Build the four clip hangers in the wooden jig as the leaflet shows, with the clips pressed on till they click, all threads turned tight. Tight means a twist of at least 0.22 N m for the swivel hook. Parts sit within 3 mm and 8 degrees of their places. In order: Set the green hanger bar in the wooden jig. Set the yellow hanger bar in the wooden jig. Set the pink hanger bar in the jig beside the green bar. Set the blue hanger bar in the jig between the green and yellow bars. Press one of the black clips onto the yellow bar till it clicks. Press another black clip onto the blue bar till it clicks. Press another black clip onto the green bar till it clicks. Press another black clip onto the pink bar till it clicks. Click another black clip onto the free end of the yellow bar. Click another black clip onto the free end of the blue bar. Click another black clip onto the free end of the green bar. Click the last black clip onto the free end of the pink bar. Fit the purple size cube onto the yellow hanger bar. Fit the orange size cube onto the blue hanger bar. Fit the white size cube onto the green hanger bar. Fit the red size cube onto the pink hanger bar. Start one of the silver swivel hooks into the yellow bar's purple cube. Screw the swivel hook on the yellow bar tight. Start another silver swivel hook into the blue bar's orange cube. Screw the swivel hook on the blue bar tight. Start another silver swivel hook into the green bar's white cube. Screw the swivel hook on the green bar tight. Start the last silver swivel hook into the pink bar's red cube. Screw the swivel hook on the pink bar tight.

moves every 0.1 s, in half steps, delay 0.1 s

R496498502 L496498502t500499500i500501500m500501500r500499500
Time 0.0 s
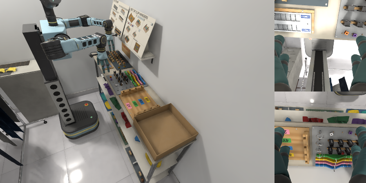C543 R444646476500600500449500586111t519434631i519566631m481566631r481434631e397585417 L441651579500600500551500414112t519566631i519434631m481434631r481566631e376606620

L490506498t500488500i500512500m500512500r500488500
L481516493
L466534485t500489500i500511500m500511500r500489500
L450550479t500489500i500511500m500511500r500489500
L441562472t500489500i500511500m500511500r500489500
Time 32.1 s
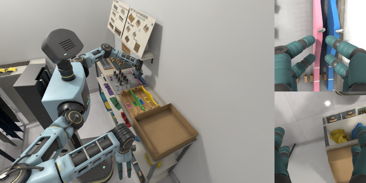C543 R495666312500600500480500598111t519434631i519566631m481566631r481434631e431606271 L516705538501589545586476545016t519516631i519484631m481484631r481516631e444629511

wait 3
L497498499
L499498498
L499498498
hold
hold
L497510499
L497520499
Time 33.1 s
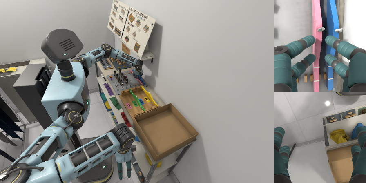C543 R495666312500600500480500598111t519434631i519566631m481566631r481434631e431606271 L516705537501589545586476544016t519516631i519484631m481484631r481516631e444629511

L497528499
L497526499t500495500i500504500m500504500r500495500
L497520499
L497512499t500495500
Lt500501500i500504500m500499500r500497500
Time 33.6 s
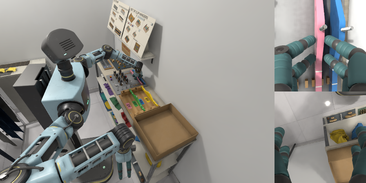C543 R495666312500600500480500598111t519434631i519566631m481566631r481434631e431606271 L516711537501589545586476545011t519513631i519486631m481485631r481513631e445631511

Lt500490495i500513494m500514494r500487494
L500502500t500481490i500526486m500528485r500474485
Lt500474485i500534477m500536476r500466476
Li500533478m500535477r500467478
L500498500r500468478
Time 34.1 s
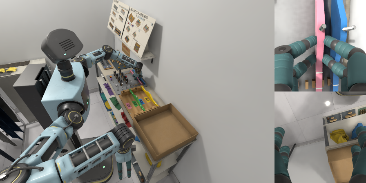C543 R495666312500600500480500598111t519434631i519566631m481566631r481434631e431606271 L516711537501589545586476544006t519511630i519489630m481487630r481509630e445632510

L498486501t500477487
L495472498503500497500
L476468491507498490500
L456472481508500483500
L438476471510500478500
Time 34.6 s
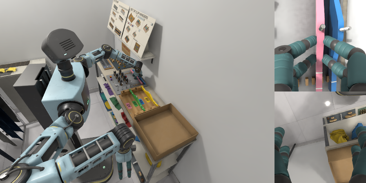C543 R495666312500600500480500598111t519434631i519566631m481566631r481434631e431606271 L515708537503588547586474544005t519510630i519489630m481488630r481509630e442630512

L436470468510500478500
L454450473
L476430476
L496424467499500503500
L505432449499500507500
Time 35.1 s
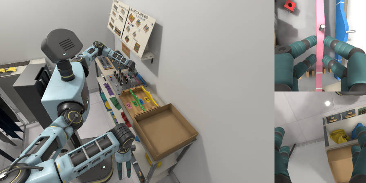C543 R495666312500600500480500598111t519434631i519566631m481566631r481434631e431606271 L505699531514584552581460542005t519510630i519489630m481488630r481509630e426628518

L510450422497500508500e539478489
Re502500499 L512466402495498509500e553476482
L510476383495500509500e562480478
L506482376495500509500e568482471
L501482369497500508500
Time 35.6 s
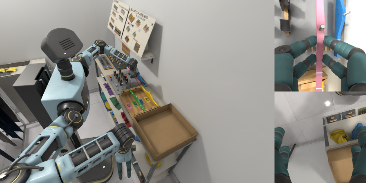C543 R495666312500600500480500598111t519434631i519566631m481566631r481434631e431605271 L507688513510586550583465543005t519510630i519489630m481488630r481509630e433624516

L497484369497500508500
L491484367495500509500
L489484368495500509500
L487484367495500509500
L488486369495500509500e572488438
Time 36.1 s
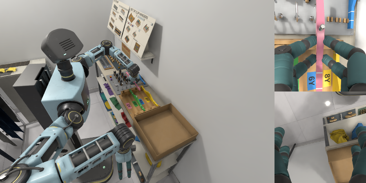C543 R495666312500600500480500598111t519434631i519566631m481566631r481434631e431606271 L507685484505588548585471544005t519510630i519489630m481488630r481509630e448621508

L488486369494500507500i500533477r500469479
L489488373494500507500
L488496380494500507500e559484424
L489506391494500507500e554486422
L490520403496500506500e547496425
